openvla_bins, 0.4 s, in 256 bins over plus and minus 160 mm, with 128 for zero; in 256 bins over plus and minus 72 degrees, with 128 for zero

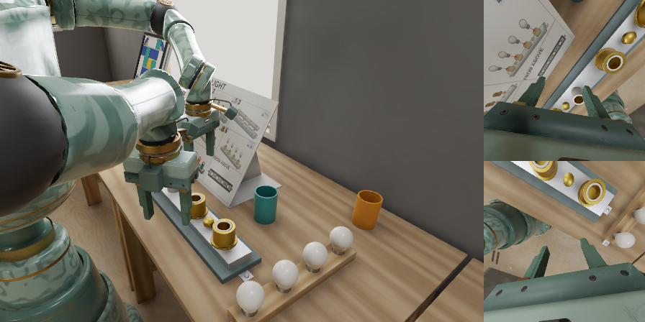R -133 95 551, -2 88 48, 98 11 -18, 61. L -107 -10 799, -2 88 47, -52 39 -76, 72. Base. Camera 1298, 2 -88 -48

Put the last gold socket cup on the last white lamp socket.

128 128 128 128 128 128 140 128 128 128 128 128 128 166 129 131 126
